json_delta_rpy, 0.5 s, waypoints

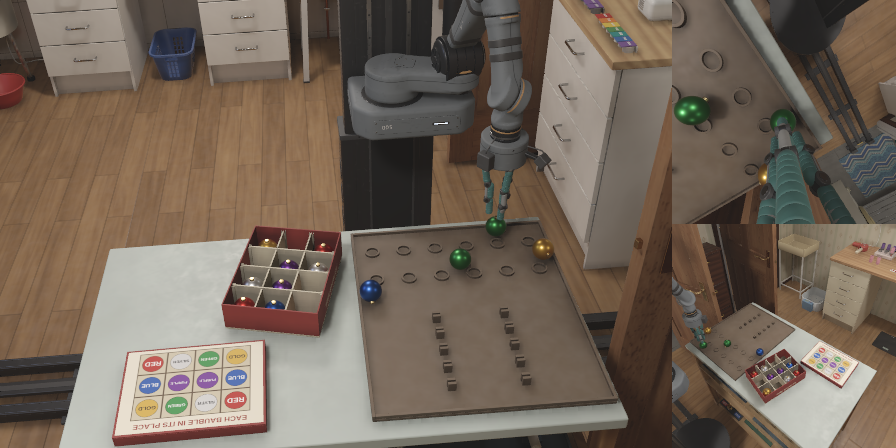R 378 201 81, -1 0 -100, -99 -15 1, 22. Base. Camera 1796 -216 1164, -79 3 -61, 7 100 -4

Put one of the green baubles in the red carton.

{"arm": {"position": {"x": -0.6, "y": 0.2, "z": -13.2}, "rotation": {"roll": 0.3, "pitch": -0.4, "yaw": 0.0}}, "base": {"forward": 0.0, "left": 0.1, "turn_left": 0.0}}
